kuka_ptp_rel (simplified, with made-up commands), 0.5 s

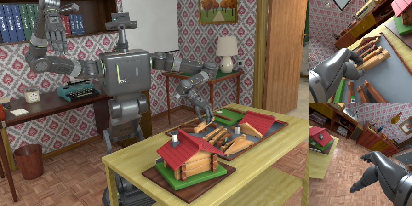R joints 123 56 -60 82 -97 113 -156, 433 -375 1337, 0 0 -100, 100 0 0, 96, tips 15 -12 123, 21 106 124, 4 106 125, -13 107 122, -28 104 102. L joints 66 60 -82 124 22 -89 96, 464 285 889, 17 9 -98, -86 -46 -20, 13, tips 15 -32 124, 24 -61 126, 6 -61 125, -9 -40 58, -21 -40 53. Torso joints 294. Base. Camera 1613 -444 1445, -89 34 -31, 38 92 -7

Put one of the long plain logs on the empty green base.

R: PTP_REL {A1 -0.03, A2 0.02, A3 -0.01, A4 -0.07, A5 -0.02, A6 -0.04, A7 -0.08}
L: PTP_REL {A1 -3.10, A2 23.97, A3 2.48, A4 3.12, A5 3.56, A6 23.95, A7 -10.49}
L: GRIP(0.0)
L: SET_ring({ring_x -0.9, ring_y -1.6, ring_z -1.9})
L: SET_little({little_x -0.3, little_y -0.8, little_z -1.1})
